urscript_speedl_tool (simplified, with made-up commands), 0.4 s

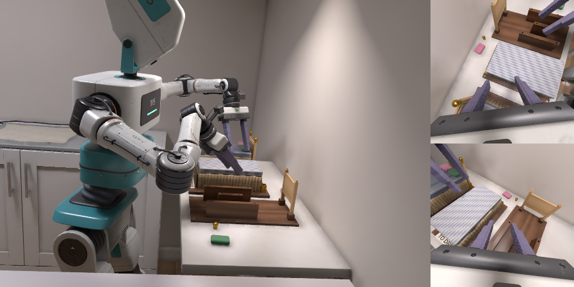R 103 429 1256, 58 72 38, 55 0 -83, 50. L 137 430 1485, 24 91 -34, -82 0 -58, 71. Base. Camera 1473, 3 27 96, 100 -10 0

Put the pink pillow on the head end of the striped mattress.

right: speedl(in_tool([-0.072, 0.210, -0.077, 0.32, 0.04, -0.33]), a=5)
right: rq_move(150)
left: speedl(in_tool([0.191, -0.126, 0.118, 0.56, 0.11, -1.11]), a=5)
left: rq_move(114)
set_base([0.000, 0.000, 0.000])
